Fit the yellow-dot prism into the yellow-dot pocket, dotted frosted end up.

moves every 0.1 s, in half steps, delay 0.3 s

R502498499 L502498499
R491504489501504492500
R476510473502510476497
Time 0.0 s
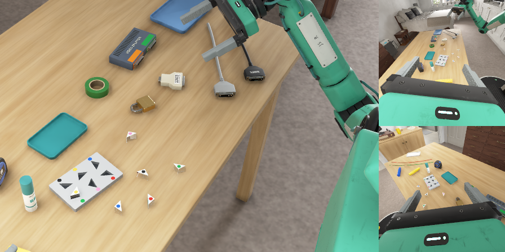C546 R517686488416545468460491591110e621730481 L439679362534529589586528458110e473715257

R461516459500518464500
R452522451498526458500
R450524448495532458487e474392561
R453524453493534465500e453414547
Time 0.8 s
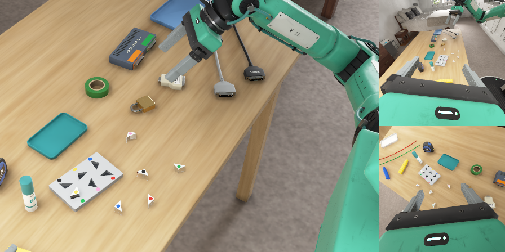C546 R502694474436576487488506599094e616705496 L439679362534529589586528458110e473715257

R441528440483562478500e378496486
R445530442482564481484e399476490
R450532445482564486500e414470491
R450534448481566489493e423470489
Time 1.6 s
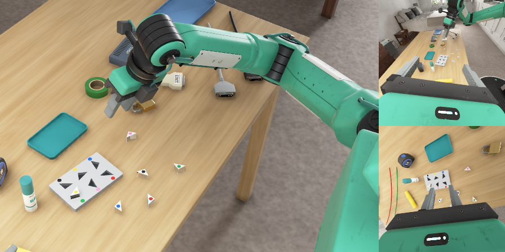C546 R478709451464593508572522566035e569701493 L439679362534529589586528458110e473715257

R457548455475564507500
R458552456475562504500
R468558462477560490500
R477560467478554474500e448518456
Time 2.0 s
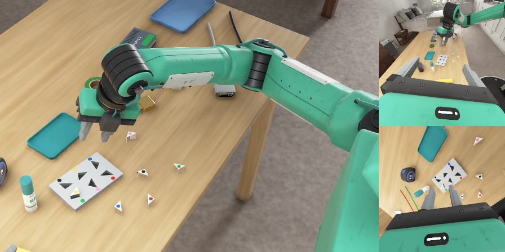C546 R466720439468594509594531512035e553704485 L439679362534529589586528458110e473715257

R488556474481540466500e454488473
R497550482487526467500e461476482
R500544490493514475500e475488484
R502536496496504485500
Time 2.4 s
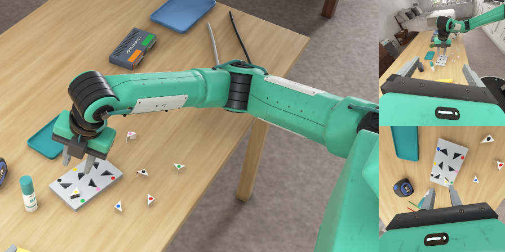C546 R460733432487599503594514470035e543708476 L439679362534529589586528458110e473715257

R503518498
hold
R503498500
hold
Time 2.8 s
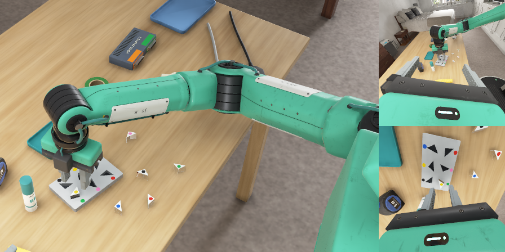C546 R460741430500600500593500463035e540706474 L439679361534529589586528458110e473715257

hold
hold
R503496500
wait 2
R502500499
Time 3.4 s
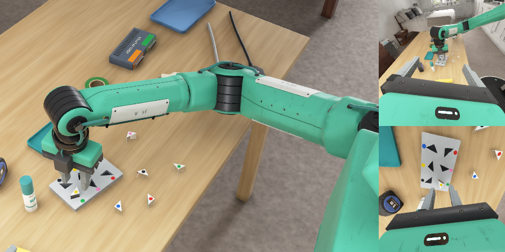C546 R460741430500600500593500464035e540707474 L439679362534529589586528458110e473715257

R500514500
R500530500500502500500
R500536500
R502532499
R503522500
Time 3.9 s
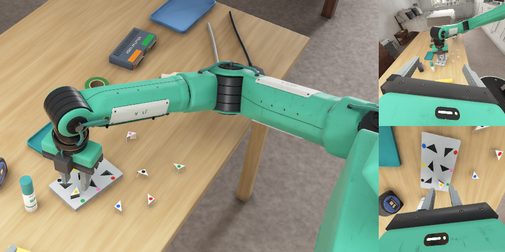C546 R460744430500600500593500463035e540708473 L439679362534529589586528458110e473715257

R503514500
R503508500
hold
hold
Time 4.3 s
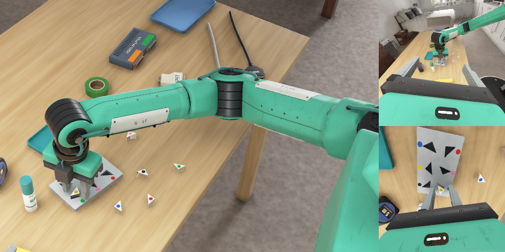C546 R459750430500600500593500463035e541710473 L439679362534529589586528458110e473715257

R502498499500500500475
hold
hold
R501498502
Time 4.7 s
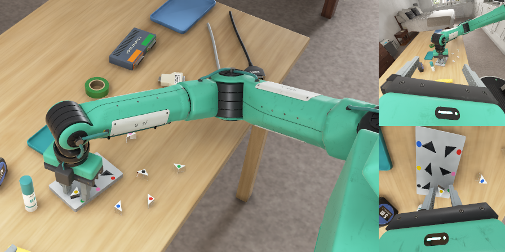C546 R460751430500600500593500463035e542711473 L439679362534529589586528458110e473715257

hold
R503498500500500500496
R503498500500500500504
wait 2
R502482499
R503468500500498500500
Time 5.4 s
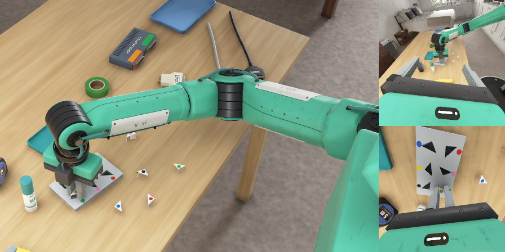C546 R459751430500600500593500463013e541711473 L439679362534529589586528458110e473715257

R502464503500490500500
R502466509500478500500
R501472512500458500500
R503482513500438500500
